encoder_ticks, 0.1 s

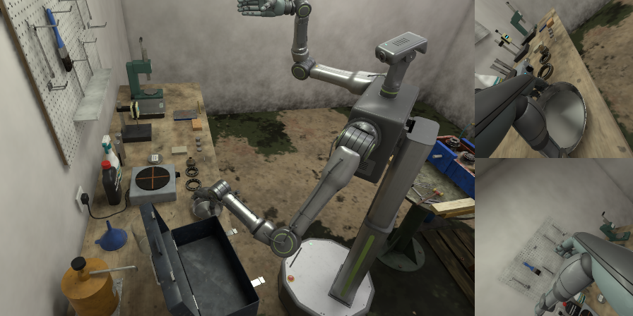R joints 81 21 100 44 -81 102, 706 -7 827, 20 98 -4, 98 -20 2, 114, tips 18 -13 147, 25 124 148, 5 125 149, -15 125 145, -33 123 122. L joints 7 40 99 49 -66 -25, 589 473 29, 7 12 -99, -87 50 0, 114, tips 18 30 137, 25 -136 141, 5 -134 143, -15 -131 142, -33 -126 121. Torso joints 896. Camera -31 1230 1125, 41 -66 -62, -83 -56 5
2970,2286,3189,2545,1132,3208,114,18,-13,147,25,124,148,5,125,149,-15,125,145,-33,123,122,2133,2506,3170,2605,1294,1761,114,18,30,137,25,-136,141,5,-134,143,-15,-131,142,-33,-126,121,896

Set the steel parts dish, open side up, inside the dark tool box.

2970,2286,3189,2546,1132,3208,114,18,-13,147,25,124,148,5,125,149,-15,125,145,-33,123,122,2133,2506,3169,2604,1293,1761,114,19,12,145,25,-120,147,5,-127,144,-15,-132,142,-34,-129,118,896
